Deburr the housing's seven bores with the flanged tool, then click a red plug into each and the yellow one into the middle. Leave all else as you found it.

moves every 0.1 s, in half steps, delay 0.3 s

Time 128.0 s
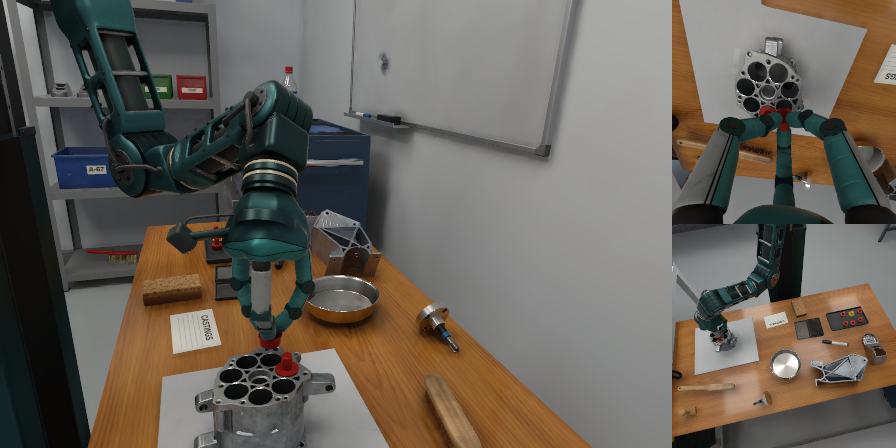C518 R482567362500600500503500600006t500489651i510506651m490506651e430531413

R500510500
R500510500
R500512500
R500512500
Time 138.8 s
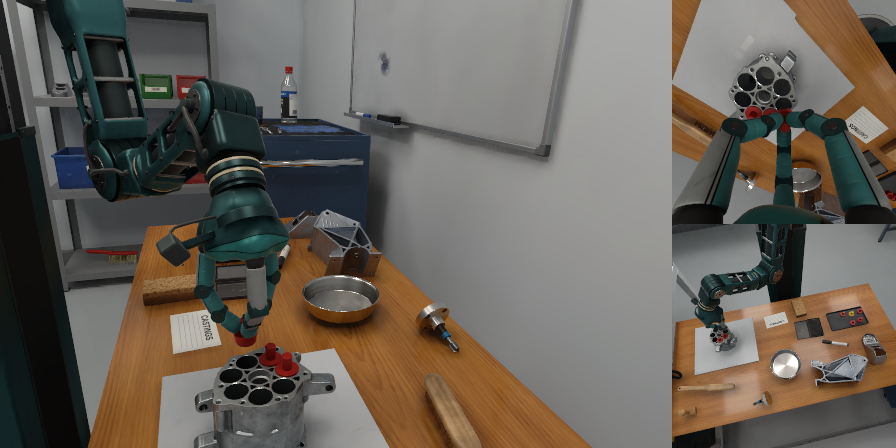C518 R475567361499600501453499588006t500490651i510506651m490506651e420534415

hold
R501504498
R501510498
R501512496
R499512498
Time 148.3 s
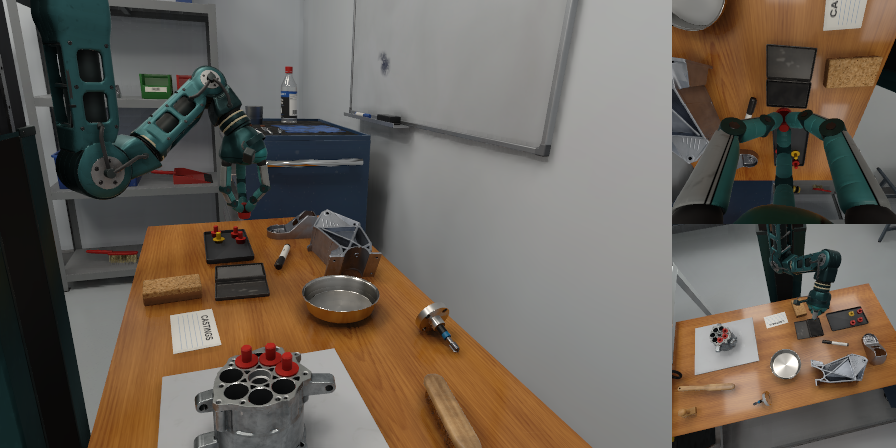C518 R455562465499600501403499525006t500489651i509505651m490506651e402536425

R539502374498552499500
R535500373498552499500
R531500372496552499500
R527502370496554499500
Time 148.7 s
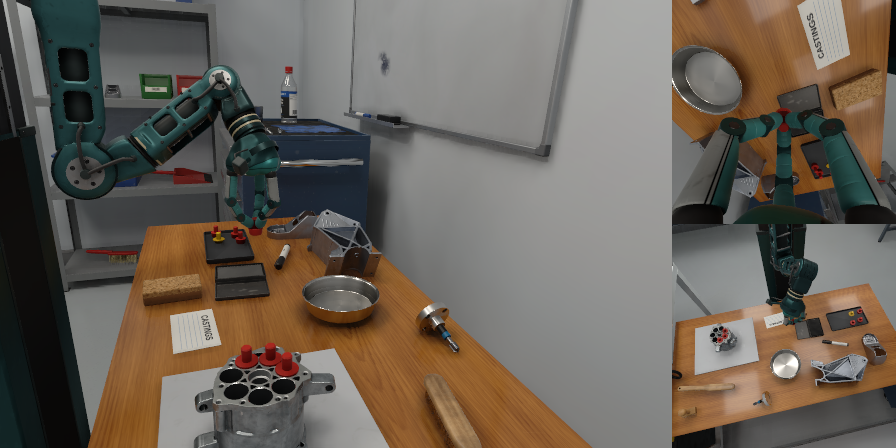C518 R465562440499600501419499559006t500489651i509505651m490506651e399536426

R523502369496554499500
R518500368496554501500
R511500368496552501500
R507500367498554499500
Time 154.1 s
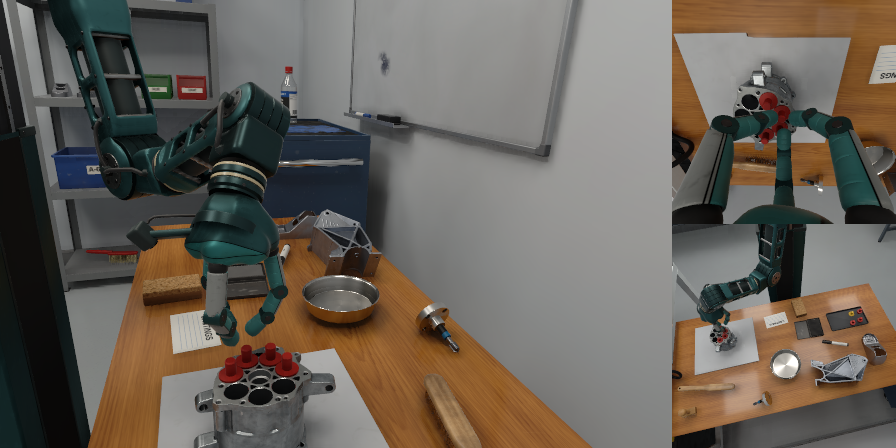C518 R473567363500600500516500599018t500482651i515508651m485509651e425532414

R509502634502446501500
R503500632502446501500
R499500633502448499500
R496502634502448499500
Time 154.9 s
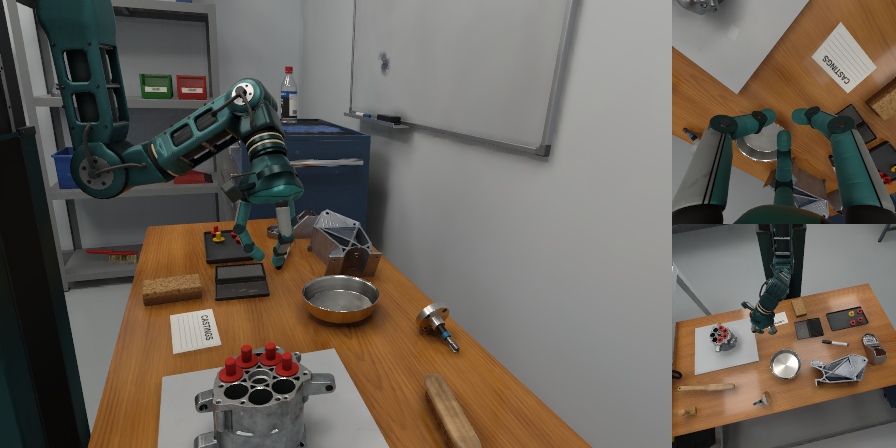C518 R475566418500600498444501583023t500480652i517510652m483510652e407536428

R474502632504448501500
R470500631504450501500
R468500630502450499500
R465500629502448501500
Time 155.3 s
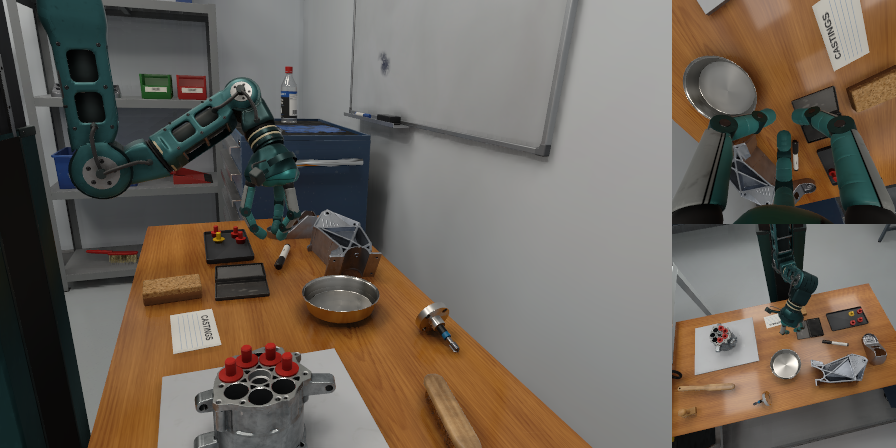C518 R472566445500600499418500557023t500480652i517510652m483510652e404536428

R460502630504448501500
R456500629504448501500
R453502626504448501500
R449502625501448502500
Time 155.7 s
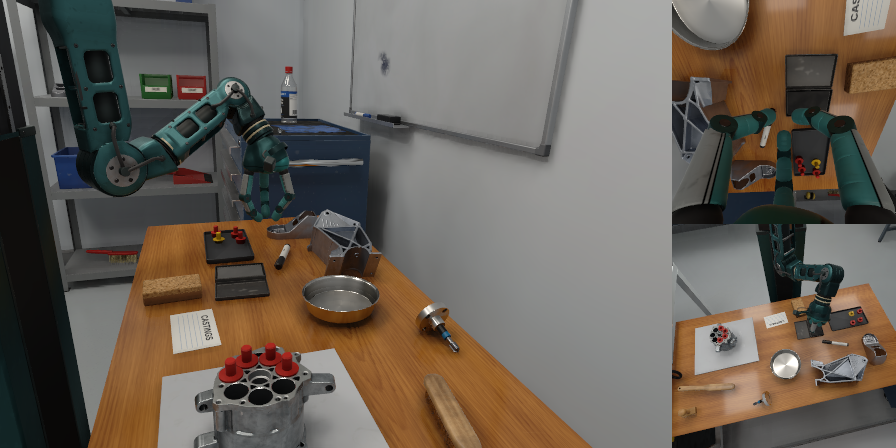C518 R464566472500600499403501523023t500480652i517510652m483510652e407536431

R445508624501448502500
R443516619502448501500
R444532607502450501500
R448554593504456501500
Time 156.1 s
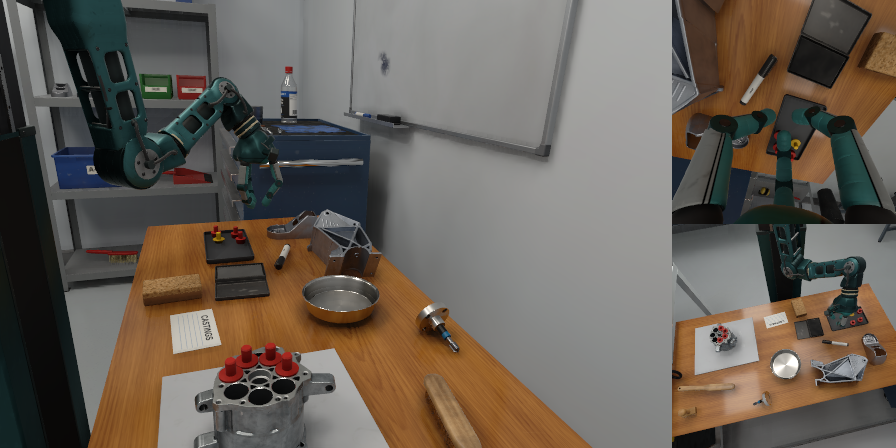C518 R454567498500600499401500486023t500480652i517510652m483510652e410535439

R457570575504464501500
R470578552502476501500
R483570530502486501500
R494554513
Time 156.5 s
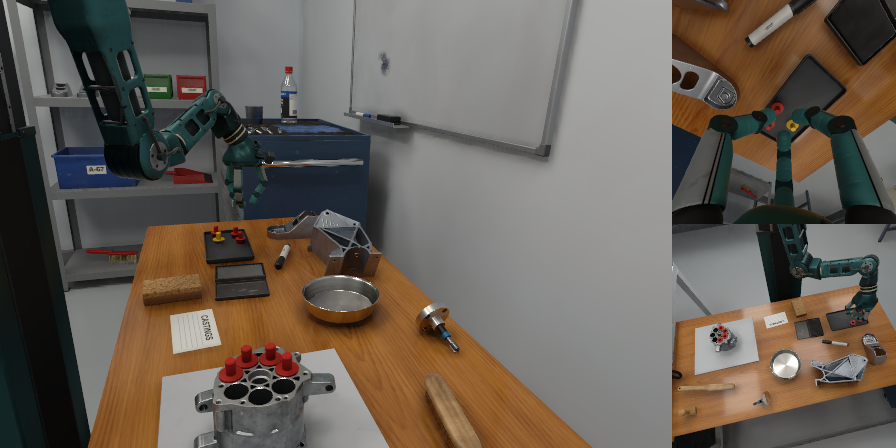C518 R443575518500600499411500454023t500480652i517510652m483510652e410534448

R501532504
R502514501
hold
hold
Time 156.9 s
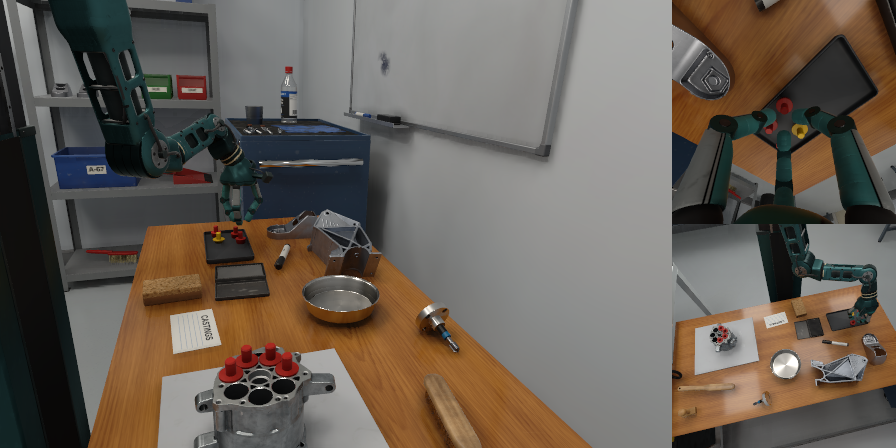C518 R439588524500600499416500446023t500480652i517510652m483510652e410533450

R498516499499498502500
R496530499
R496536499
R498532499t500502500i498499500m502499500
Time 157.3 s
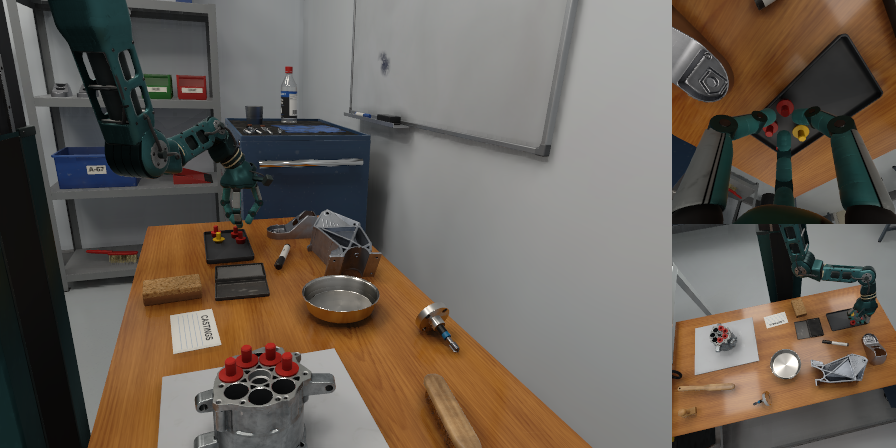C518 R439589524500600500416500446023t500480652i517510652m483510652e410533450

R500524500t500504500i496498500m504498500
R500516500
Rt500504500i496498500m504498500
R500502500t500504500i496498500m504498500
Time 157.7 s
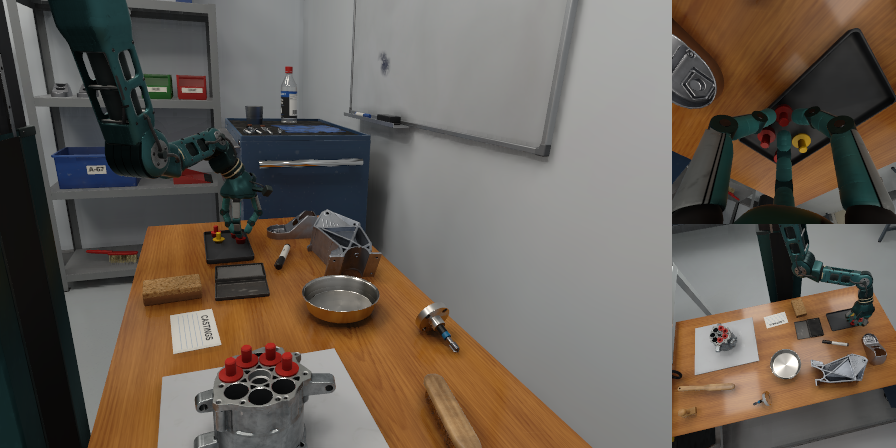C518 R439596524499600499416499445022t500481652i516510652m483510652e410533450

Rt500504500i496498500m504498500
Rt500504500i496498500m504498500
R500494500t500501500i499499500m501499500
R500484500t500510495i487492492m513492492
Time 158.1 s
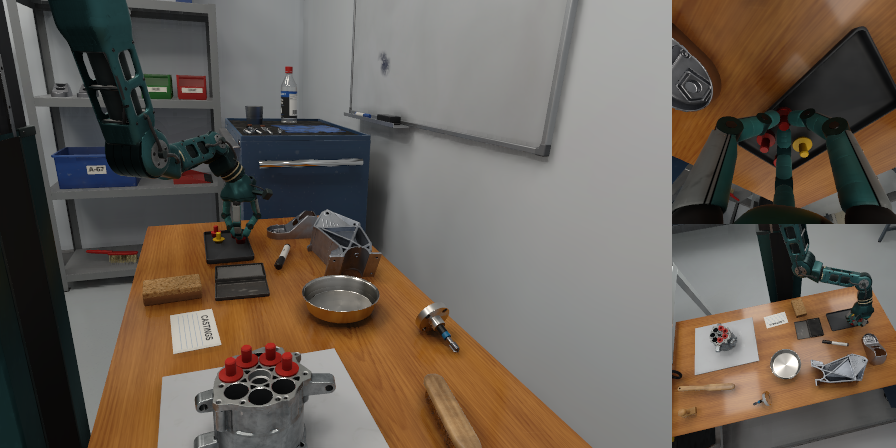C518 R439598524499600500416499445012t500486652i512507652m488507652e410533450

R500462500t500519488i475486481m525486481
R503438497502502501500t500526482i468482472m532482472
R508414486500506500500t500525484i469482474m530482474
R519400472500510500500t500524484m530483475
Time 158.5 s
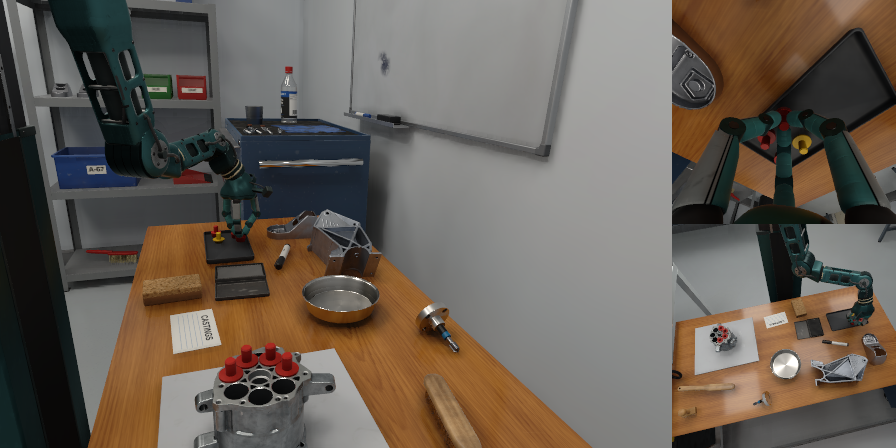C518 R439595524500600500416499445008t500488652i510506652m490506652e410533450

R530400453500518500500
R542410433498524499500
R552428415498530501500
R555448404498536501500
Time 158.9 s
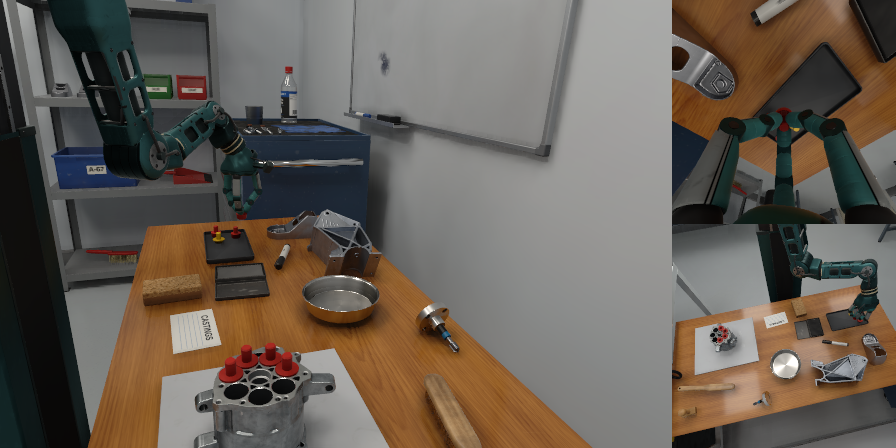C518 R441577520500600501413500450006t500489651i510506651m491505651e410534449

R558470392498538501500
R558486386498540499500
R555496381498540499500
R554498380498540499500
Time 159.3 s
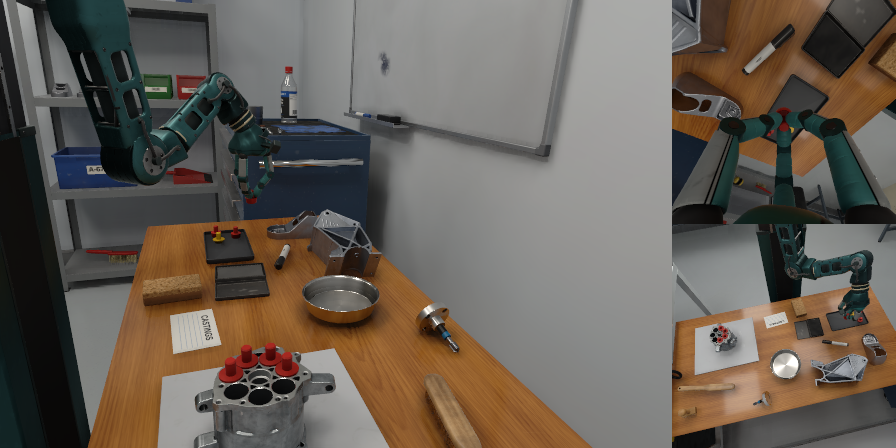C518 R452563502499600501404500471006t500489651i510506651m491505651e411535444

R550500377498540499500
R546502376496538499500
R543502375496538499500
R539502374498538499500
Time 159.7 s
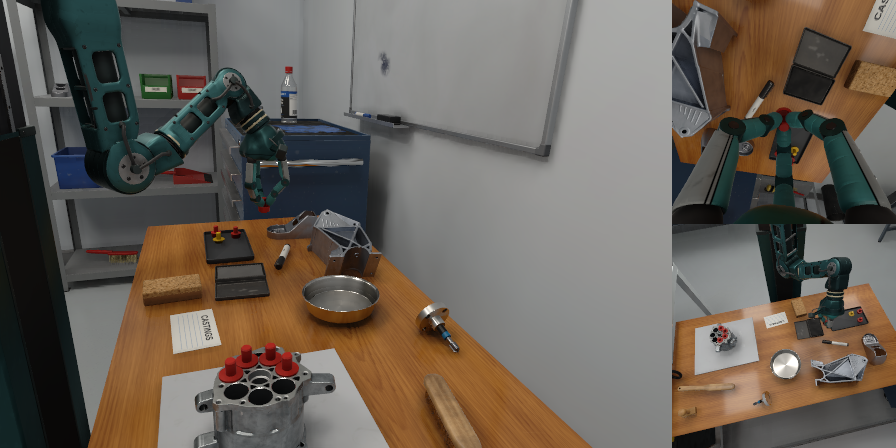C518 R463562478499600501400499499006t500489651i510506651m491505651e409536434

R535500373498540499500
R532502370496538499500
R529502371496538499500
R525502370498538499500
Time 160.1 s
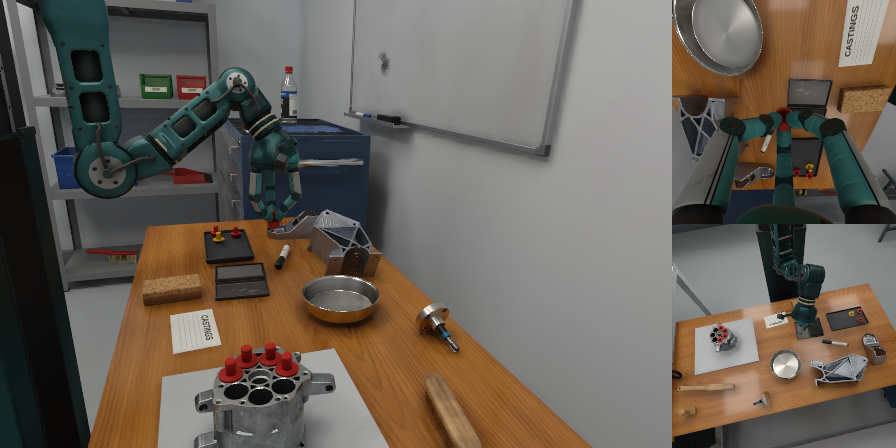C518 R472562452499600501403499526006t500489651i510506651m491505651e405536429

R521500369498538499500
R518500368496538499500
R512500366496540499500
R509500367498540499500
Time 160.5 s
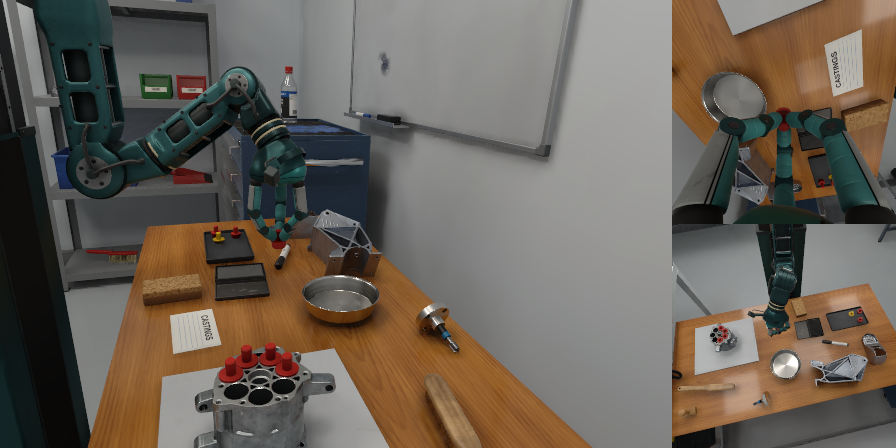C518 R477562425499600501414498551006t500488651i510506651m491505651e405536428

R506500366498538499500
R501502367496538501500i470482474m529483476
R497502366496540501500
R493500367498540499500
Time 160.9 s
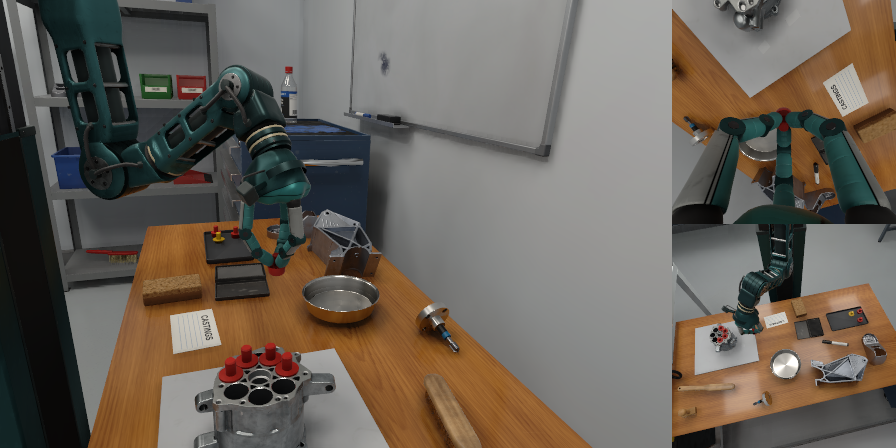C518 R479562398500600502432498573006t500488651i510506651m491505651e411536427

R488502369498540499500
R486506375498538501500
R488514392498534501500
R489520416498526499500
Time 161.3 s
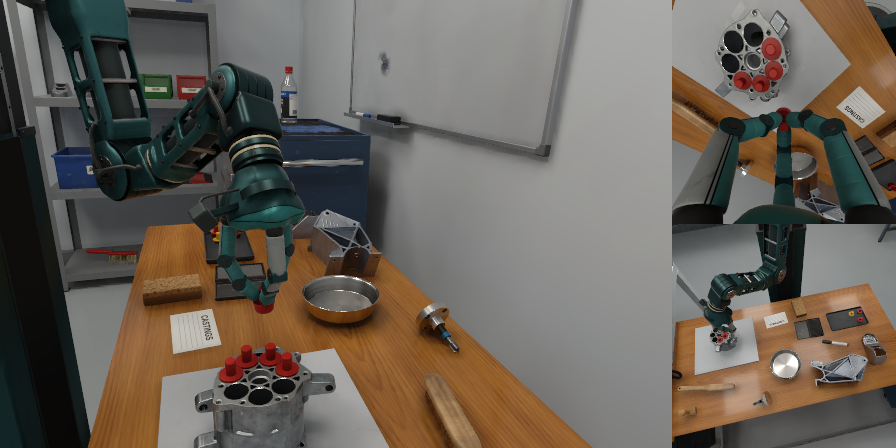C518 R478562370500600501454499589006t500488651i510506651m491505651e420534419

R492522448496518499500
R495516474
R498510491
hold
